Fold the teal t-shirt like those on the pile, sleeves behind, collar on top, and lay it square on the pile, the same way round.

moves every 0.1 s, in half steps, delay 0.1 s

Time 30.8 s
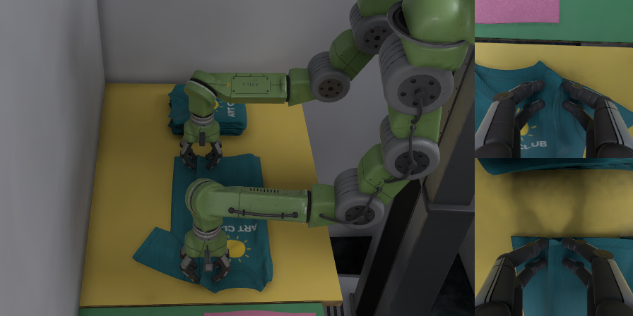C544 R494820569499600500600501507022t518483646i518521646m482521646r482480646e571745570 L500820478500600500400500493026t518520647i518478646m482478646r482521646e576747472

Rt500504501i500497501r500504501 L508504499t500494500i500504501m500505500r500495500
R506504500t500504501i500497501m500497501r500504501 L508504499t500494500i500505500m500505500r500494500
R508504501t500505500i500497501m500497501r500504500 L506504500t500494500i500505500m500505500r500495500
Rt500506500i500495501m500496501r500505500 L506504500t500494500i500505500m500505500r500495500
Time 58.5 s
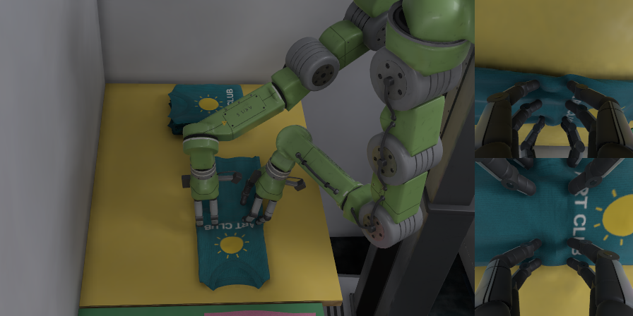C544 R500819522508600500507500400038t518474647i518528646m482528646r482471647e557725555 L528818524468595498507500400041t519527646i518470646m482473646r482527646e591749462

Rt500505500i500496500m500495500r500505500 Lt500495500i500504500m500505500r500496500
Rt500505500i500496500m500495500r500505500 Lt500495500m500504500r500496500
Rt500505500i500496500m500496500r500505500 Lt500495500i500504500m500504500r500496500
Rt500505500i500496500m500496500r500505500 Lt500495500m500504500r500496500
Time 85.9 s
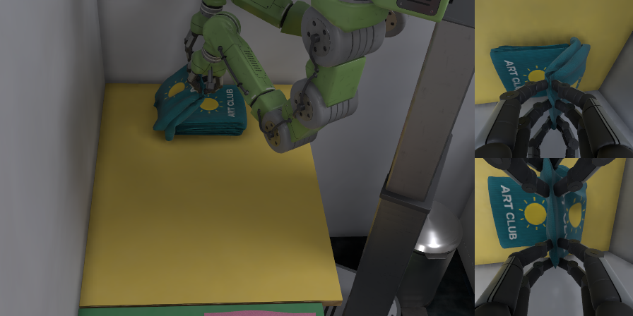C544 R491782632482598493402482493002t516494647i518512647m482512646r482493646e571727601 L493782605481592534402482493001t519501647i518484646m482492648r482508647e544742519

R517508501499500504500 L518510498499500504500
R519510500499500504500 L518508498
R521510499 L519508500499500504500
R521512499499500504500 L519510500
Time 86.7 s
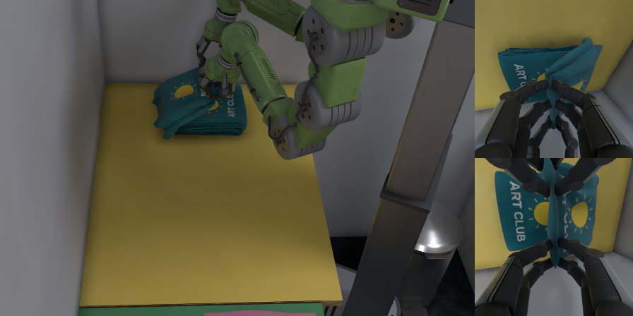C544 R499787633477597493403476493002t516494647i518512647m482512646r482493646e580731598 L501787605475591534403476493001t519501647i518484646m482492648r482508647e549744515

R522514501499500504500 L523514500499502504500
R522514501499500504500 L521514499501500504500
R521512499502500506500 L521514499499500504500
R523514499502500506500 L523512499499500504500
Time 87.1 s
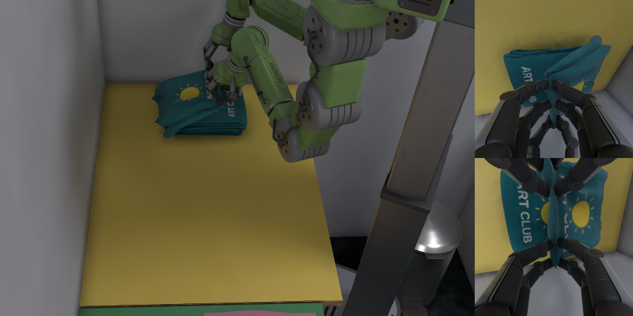C544 R503790633473596492404473493001t516494647i518512647m482512646r482493646e584733595 L505790605472590534404473493001t519501647i518484646m482492648r482509647e551745513

R523514499499502504500 L523512499499500504500
R523514499499502504500 L521514499499500504500
R521514499499500504500 L521514499499500504500
R519514500499500504500 L520514497499500504500
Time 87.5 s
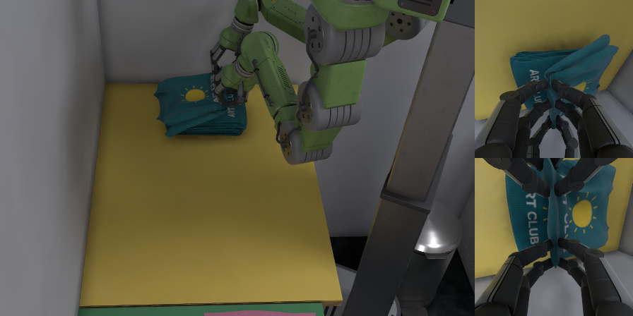C544 R508793633470595493405469493001t516494647i518512647m482512646r482493645e589735593 L510793606469589533405469493001t519501647i518484646m482492648r482509647e553745512

R516512499499500504500e514514491 L518512498498500505500e503500497
R518514498501500504500e516526490 L516512499e504500499
R516512499501500504500e514528491 L516510499499500503500e504502499
R516510499e510530492 L516510499501500504500e502500499
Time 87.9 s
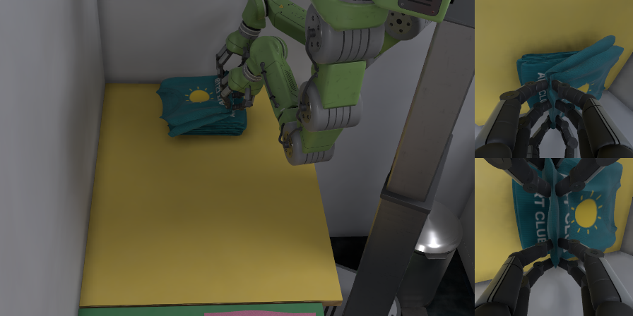C544 R512797634467594493406466493001t516494647i518512647m482512646r482494645e593738590 L514796606466589532406467493001t519501647i518484646m482492648r482509647e554746511

R516510499499502503500e505516496 L516510499501500504500e503502497
R515510499 L514510497
R514510497499500503500 L512508498501500502500
R512506498 L512506498499500503500
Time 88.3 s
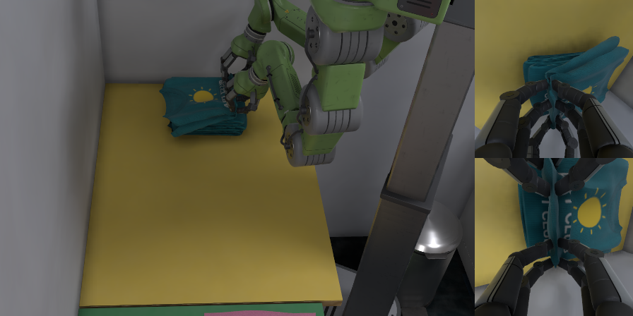C544 R515799634465593492407465494001t516494647i518512647m482512646r482494645e595742588 L517799606464588532407464493001t519501647i518484646m482492648r482509647e555746510

R510508499501500502500 L512506498
R510506499 L510506499
L510506499501500502500
R506500498 L508504497
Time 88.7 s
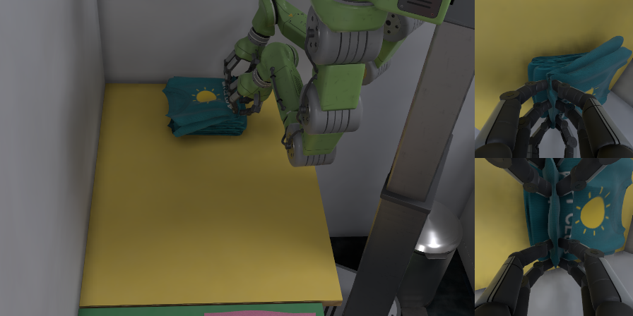C544 R517801634464593492407463493001t516494647i518512647m482512646r482494645e597745587 L519800606463587531407463493001t519502647i518484646m482492648r482509647e555746510

L505502496
hold
hold
hold
R503498497500502500500 L502500499499502498500
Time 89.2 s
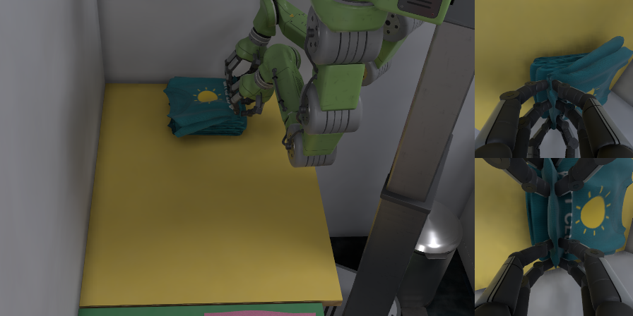C544 R517801634464593492407463493001t516494647i518512647m482512646r482494645e597745587 L520801606462587532408463493001t519502647i518484646m482492648r482509647e555746510

R504498499499504498500 L502500499501504497500
R506498498501506496500 L501500497501506496500
R506498498501506496500 L501500497501506496500
R506498498501506496500 L499500498501506496500
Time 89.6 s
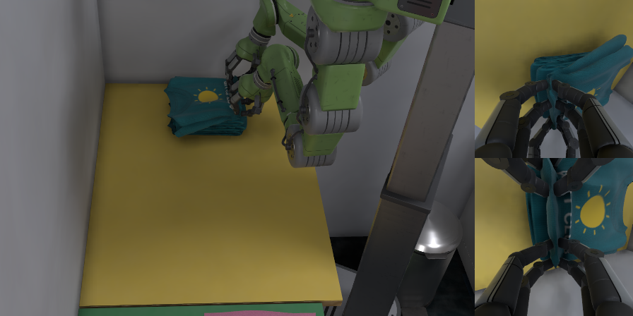C544 R518801634465594493406465495001t516494647i518512647m482512646r482494645e597745587 L520801606465588533407464495001t519502647i518484646m482492648r482509647e555746510

R506500500501508496500 L499500498500506494500
R506500498501506496500 L501500497500506494500
R506500498501504496500
L501500497499502498500
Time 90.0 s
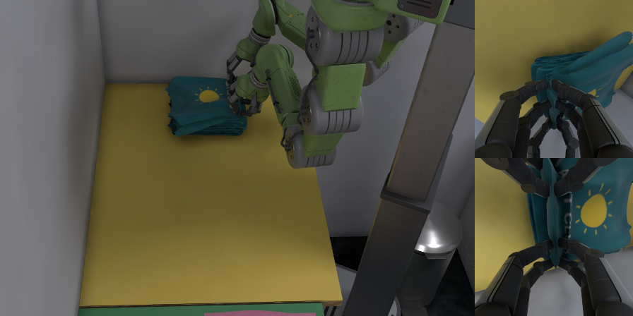C544 R519801634468595495405468499001t516494647i518512647m482512646r482494645e597745587 L519801606470589534405468500001t519501647i518484646m482492648r482508647e555746509

R504498499
L502500499
hold
hold
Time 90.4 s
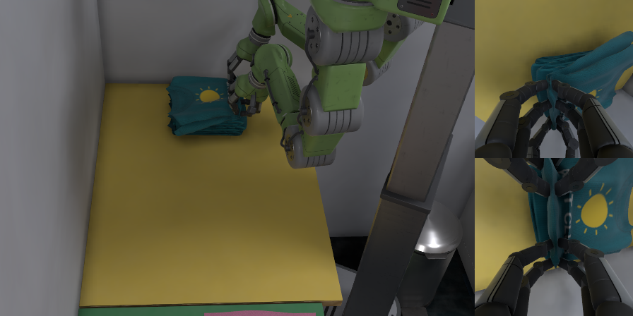C544 R519801634469595495405469500001t516494647i518512647m482512646r482493645e597745587 L520801606471589534405469500001t519501647i518484646m482492648r482508647e554746509

hold
R501500497500502500500
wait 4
R502498499500500500500t502532478 Lr500457467
Rt502523485i500466478m500467479r500530480 Lt499479485i500535480m500536474r500467477
Rt502501495i500490493m500490494r500505495 Lt499502496i500512494m500509492r500492493
Rt502483499i500511499m500511499r500484500 Lt500521500i500493500m500486498r500514499
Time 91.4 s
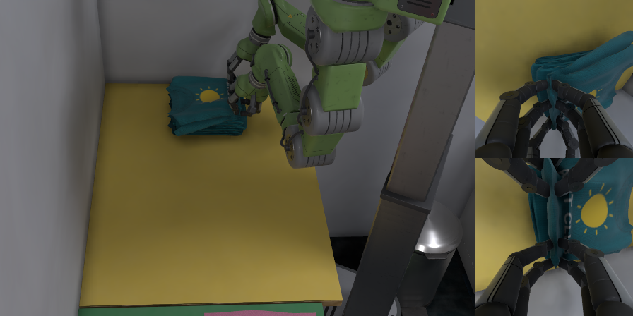C544 R519801634469595495405469500002t516494647i518512647m482512646r482493646e597745587 L520801606471589534405469500001t519502647i518485646m482492648r482509647e554746509

Rt502481500i500516500m500515500r500480501 Lt500523500i500487501m500481499r500518500
Rt501481501i500519502m500517502r500479502 Lt500522501i500484502m500479500r500520502
Rt500492500i500510501m500509501r500490501 Lt500509500i500492501m500489500r500510501
Rt500499500i500502500m500502500r500498500 Lt500501500i500498500m500497500r500503500
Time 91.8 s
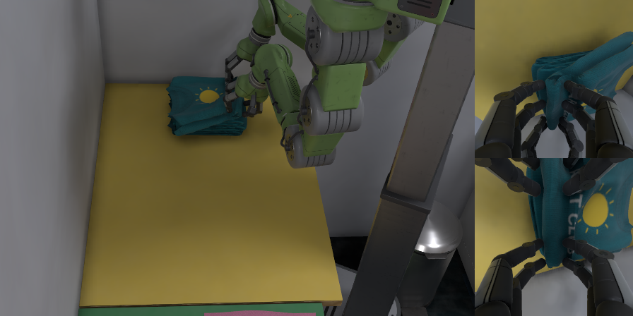C544 R520802634469595495405469501034t518474646i518524646m482524646r482476646e597745587 L520801606471590534405469501034t519526646i518476646m482476646r482524646e555746509

Rt500502500i500499500m500499500 Lt500499500i500502500m500501500r500498500
Lt500493499i500513497m500512498r500487497
Lt500486496i500523493m500522494r500478493
Lt500485495i500522492m500522492r500478492
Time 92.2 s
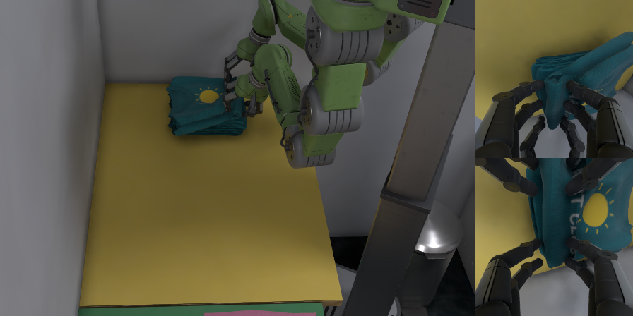C544 R520802634469595495405469501037t518473646i518527646m482526646r482473646e597745587 L520801606471590534405469501028t519524646i518480645m482478645r482520645e554746509

Lt500491498i500511497m500511497r500489497
L503500497t500498501i500501501m500501501r500499501
R503498497 Lt500501502i500497503m500498503r500502503
R506498498 L506498498i500497502m500498502
